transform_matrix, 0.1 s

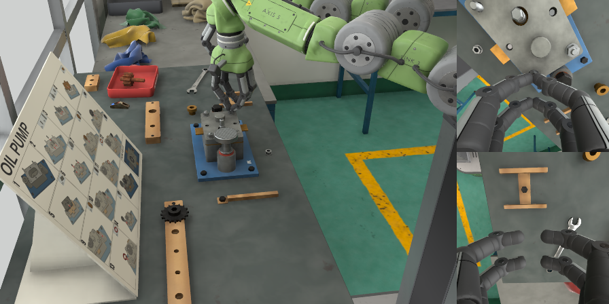R 444 -432 110, 0 0 -100, 100 1 0, 18, tips 18 -17 131, 18 17 130, -18 17 130, -18 -17 130. L 451 -175 92, -6 -8 -100, 80 -60 0, 0, tips 19 6 146, 18 -7 147, -18 -5 146, -18 5 146. Base. Camera 584 834 606, -10 -84 -54, -99 12 -2
right matrix: -0.011 1.000 0.001 0.444 1.000 0.011 0.000 -0.432 0.000 0.001 -1.000 0.110; gripper: 0.018; thumb: 0.018 -0.017 0.131; index: 0.018 0.017 0.130; middle: -0.018 0.017 0.130; ring: -0.018 -0.017 0.130
left matrix: 0.600 0.798 -0.056 0.451 0.794 -0.603 -0.076 -0.175 -0.095 0.002 -0.996 0.092; gripper: 0.000; thumb: 0.019 0.006 0.146; index: 0.018 -0.007 0.147; middle: -0.018 -0.005 0.146; ring: -0.018 0.005 0.146
base: 0.000 0.000 0.000

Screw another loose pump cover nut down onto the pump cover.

right matrix: -0.011 1.000 0.000 0.445 1.000 0.011 0.001 -0.433 0.001 0.000 -1.000 0.110; index: 0.018 0.016 0.130; middle: -0.018 0.017 0.131; ring: -0.018 -0.016 0.131
left matrix: 0.660 0.748 -0.071 0.449 0.744 -0.664 -0.074 -0.176 -0.102 -0.004 -0.995 0.090; thumb: 0.018 0.006 0.144; index: 0.018 -0.003 0.144; middle: -0.018 -0.003 0.144; ring: -0.018 0.003 0.144
